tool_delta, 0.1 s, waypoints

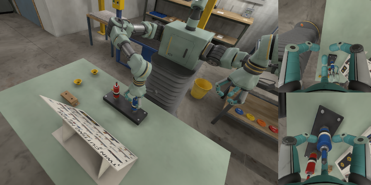R 54 569 481, 0 100 0, -69 0 -72, 42, tips 0 -29 132, 26 15 133, -25 15 133. L 437 370 385, 0 100 1, 5 1 -100, 29, tips 0 22 133, 19 -11 132, -20 -11 132. Base. Camera 685, 10 71 70, 99 -13 0

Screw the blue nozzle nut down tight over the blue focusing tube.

R500499500500500503489t500506500i495497500m504497500 L500500500500501499499t500500500i500500500m500500500 B500500500
